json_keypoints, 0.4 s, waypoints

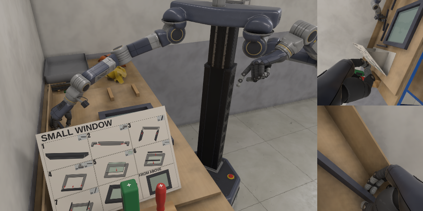R 673 -474 37, -6 -16 -98, 93 -36 0, 22, tips 15 28 125, 23 65 125, 6 65 125, -10 40 66, -22 39 59. L 400 302 331, 42 8 -90, -47 87 -14, 0, tips 33 -78 95, 29 -110 121, 6 -40 64, -10 -38 58, -22 -37 54. Base. Camera 1279 430 749, -73 -45 -51, -52 85 -1
{"right": {"points": [680.0, -454.4, 155.0, 653.5, -466.7, 36.7, 692.5, -481.6, 36.9], "thumb": [15.2, 28.2, 124.6], "index": [23.4, 65.5, 125.5], "middle": [6.4, 64.5, 124.9], "ring": [-9.6, 39.9, 66.2], "little": [-21.6, 39.0, 59.5]}, "left": {"points": [349.2, 292.5, 439.0, 394.9, 310.6, 329.1, 404.3, 293.2, 331.9], "thumb": [32.9, -78.1, 94.7], "index": [29.0, -109.7, 121.1], "middle": [5.6, -40.0, 63.8], "ring": [-9.8, -37.6, 58.4], "little": [-22.0, -37.2, 54.1]}, "base": [0.0, 0.0, 0.000]}

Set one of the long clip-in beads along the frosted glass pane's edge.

{"right": {"points": [680.6, -455.1, 155.0, 663.9, -471.0, 36.8, 682.6, -478.2, 36.8], "thumb": [15.3, 38.2, 124.7], "index": [23.4, 56.4, 125.6], "middle": [6.4, 55.8, 125.8], "ring": [-9.6, 39.9, 66.6], "little": [-21.4, 38.3, 59.3]}, "left": {"points": [349.7, 291.8, 438.9, 395.4, 310.2, 329.1, 404.8, 292.8, 331.9], "thumb": [33.2, -78.3, 94.9], "index": [29.0, -110.2, 121.1], "middle": [5.6, -39.8, 64.4], "ring": [-9.9, -37.6, 58.2], "little": [-21.8, -37.3, 54.1]}, "base": [0.1, 0.0, 0.000]}
